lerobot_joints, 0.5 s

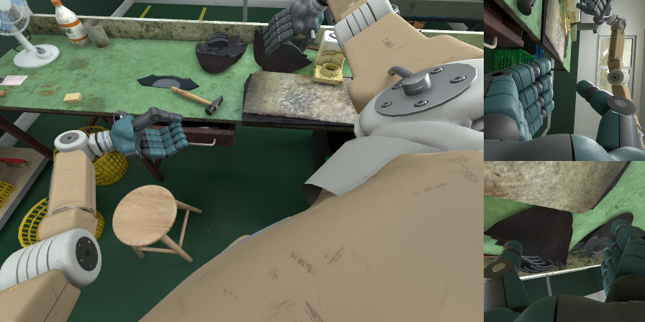R joints 47 63 24 -114 70 75, 615 -757 918, 51 2 -86, 43 86 27, 154, tips 0 -91 181, 43 88 184, 14 88 184, -14 88 184, -43 88 184. L joints 46 -4 43 83 -90 84, 537 -161 887, -28 -95 -15, -4 -14 99, 42, tips 0 35 180, 43 -33 184, 14 -33 184, -14 -33 184, -43 -33 184. Torso joints 487. Camera 81 -51 1370, 40 -34 -85, -65 -76 0
{"right_j1.pos": 46.5, "right_j2.pos": 62.6, "right_j3.pos": 24.3, "right_j4.pos": -114.5, "right_j5.pos": 70.2, "right_j6.pos": 74.9, "right_grip.pos": 99, "right_thumb_x.pos": 0.0, "right_thumb_y.pos": -91.5, "right_thumb_z.pos": 180.9, "right_index_x.pos": 42.7, "right_index_y.pos": 88.4, "right_index_z.pos": 183.8, "right_middle_x.pos": 14.2, "right_middle_y.pos": 88.4, "right_middle_z.pos": 183.8, "right_ring_x.pos": -14.2, "right_ring_y.pos": 88.4, "right_ring_z.pos": 183.8, "right_little_x.pos": -42.7, "right_little_y.pos": 88.4, "right_little_z.pos": 183.8, "left_j1.pos": 45.8, "left_j2.pos": -4.3, "left_j3.pos": 42.8, "left_j4.pos": 82.8, "left_j5.pos": -90.3, "left_j6.pos": 84.2, "left_grip.pos": 27, "left_thumb_x.pos": 0.0, "left_thumb_y.pos": 35.2, "left_thumb_z.pos": 180.2, "left_index_x.pos": 42.7, "left_index_y.pos": -33.0, "left_index_z.pos": 183.7, "left_middle_x.pos": 14.2, "left_middle_y.pos": -33.0, "left_middle_z.pos": 183.7, "left_ring_x.pos": -14.2, "left_ring_y.pos": -33.0, "left_ring_z.pos": 183.7, "left_little_x.pos": -42.7, "left_little_y.pos": -33.0, "left_little_z.pos": 183.7, "t1.pos": 487.5}

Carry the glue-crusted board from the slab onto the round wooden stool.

{"right_j1.pos": 45.8, "right_j2.pos": 63.0, "right_j3.pos": 25.6, "right_j4.pos": -113.6, "right_j5.pos": 70.2, "right_j6.pos": 75.5, "right_grip.pos": 99, "right_thumb_x.pos": 0.0, "right_thumb_y.pos": -92.1, "right_thumb_z.pos": 180.7, "right_index_x.pos": 42.7, "right_index_y.pos": 89.4, "right_index_z.pos": 183.6, "right_middle_x.pos": 14.2, "right_middle_y.pos": 89.4, "right_middle_z.pos": 183.6, "right_ring_x.pos": -14.2, "right_ring_y.pos": 89.4, "right_ring_z.pos": 183.6, "right_little_x.pos": -42.7, "right_little_y.pos": 89.4, "right_little_z.pos": 183.6, "left_j1.pos": 45.8, "left_j2.pos": -4.3, "left_j3.pos": 43.5, "left_j4.pos": 82.7, "left_j5.pos": -90.3, "left_j6.pos": 84.4, "left_grip.pos": 28, "left_thumb_x.pos": 0.0, "left_thumb_y.pos": 35.5, "left_thumb_z.pos": 180.2, "left_index_x.pos": 42.7, "left_index_y.pos": -33.2, "left_index_z.pos": 183.9, "left_middle_x.pos": 14.2, "left_middle_y.pos": -33.2, "left_middle_z.pos": 183.9, "left_ring_x.pos": -14.2, "left_ring_y.pos": -33.2, "left_ring_z.pos": 183.9, "left_little_x.pos": -42.7, "left_little_y.pos": -33.2, "left_little_z.pos": 183.9, "t1.pos": 453.9}
